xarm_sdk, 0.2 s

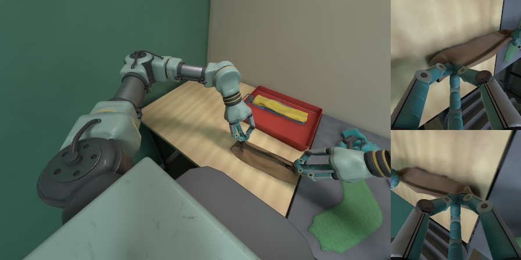R 453 -103 69, 1 54 -84, -39 -77 -50, 1, tips 0 -7 147, 5 6 148, -9 4 144. L 442 96 75, 0 -55 -84, 36 -78 51, 2, tips 0 4 147, 7 -8 147, -9 -7 144. Base. Camera 85 49 484, 49 41 -77, 64 -77 0
right.set_servo_cartesian([453.5, -102.8, 68.9, -149.1, 12.1, -19.9])
right.set_gripper_position(3)
right.move_thumb(0.0, -7.5, 147.4)
right.move_index(5.5, 5.7, 147.8)
right.move_middle(-8.6, 4.1, 144.0)
left.set_servo_cartesian([442.3, 96.0, 74.5, 148.8, 11.5, 18.0])
left.set_gripper_position(10)
left.move_thumb(0.0, 4.4, 147.5)
left.move_index(7.3, -8.1, 147.0)
left.move_middle(-8.6, -7.0, 144.4)
base.move(0.0, 0.0, 0.0)

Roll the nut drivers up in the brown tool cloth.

right.set_servo_cartesian([448.8, -103.7, 67.2, -147.2, 6.9, -10.6])
right.set_gripper_position(11)
right.move_thumb(0.0, 8.3, 138.4)
right.move_index(-12.9, -7.8, 134.8)
right.move_middle(2.7, -1.9, 137.3)
left.set_servo_cartesian([436.3, 96.7, 72.9, 146.9, 6.2, 9.2])
left.set_gripper_position(6)
left.move_thumb(0.0, -11.2, 138.6)
left.move_index(-9.2, 5.5, 134.8)
left.move_middle(3.2, 1.4, 136.6)
